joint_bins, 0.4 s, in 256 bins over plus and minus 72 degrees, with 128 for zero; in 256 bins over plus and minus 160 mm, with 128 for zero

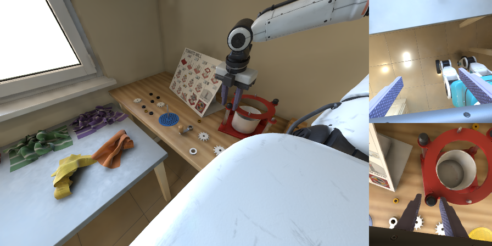R joints 15 130 -24 119 110 -71 105, 300 -515 158, 0 -23 -97, -100 3 -1, 42. L joints 3 126 39 123 -37 99 -131, 257 270 308, 0 0 -100, 0 -100 0, 128. Torso joints 390. Base. Head -46 43. Camera 128 -59 465, 51 -52 -68, -72 -70 0

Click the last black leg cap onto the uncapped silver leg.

132 129 131 126 133 122 120 83 128 128 128 128 128 128 128 255 128 128 128 128 128 128
